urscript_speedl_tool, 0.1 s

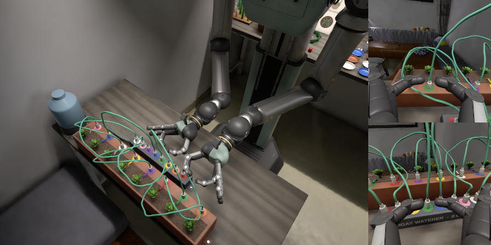R -71 768 518, -73 15 -67, -68 -2 73, 19, tips 0 -20 129, 23 102 130, 0 17 131, -23 103 129. L 25 691 355, -68 19 -71, -72 1 69, 18, tips 0 19 129, 23 -101 130, 0 -16 131, -23 -102 129. Base. Camera 855, 0 76 64, 100 0 0

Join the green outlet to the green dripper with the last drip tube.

speedl(in_tool([0.065, 0.097, -0.113, 0.08, -0.21, 0.02]), a=5) # right
rq_move(219) # right
set_thumb([0.000, 0.000, 0.000]) # right
set_index([0.000, 0.000, 0.000]) # right
set_middle([0.000, 0.000, 0.000]) # right
set_ring([0.000, 0.000, 0.000]) # right
speedl(in_tool([0.032, -0.086, -0.188, 0.04, -0.05, -0.04]), a=5) # left
rq_move(221) # left
set_thumb([0.000, 0.000, 0.000]) # left
set_index([0.000, 0.000, 0.000]) # left
set_middle([0.000, 0.000, 0.000]) # left
set_ring([0.000, 0.000, 0.000]) # left
set_base([0.000, 0.000, 0.00])
